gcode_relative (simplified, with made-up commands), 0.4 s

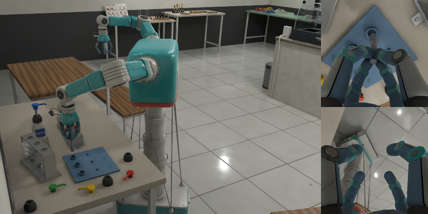R 399 -423 297, -1 0 -100, -93 -36 1, 49, tips 0 -31 123, 31 0 123, 0 31 123, -31 0 123. L 340 476 121, 0 1 -100, 59 -81 -1, 6, tips 0 8 123, 10 0 123, 0 -11 123, -9 0 123. Base. Camera -155 1731 825, 7 -92 -39, -100 -8 2

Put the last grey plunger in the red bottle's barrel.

T1 G91 G1 X0.0 Y0.0 Z0.0 A0.0 B0.0 C0.0 S48.8
T2 G91 G1 X15.9 Y-57.3 Z66.6 A0.0 B0.0 C0.0 S0.3
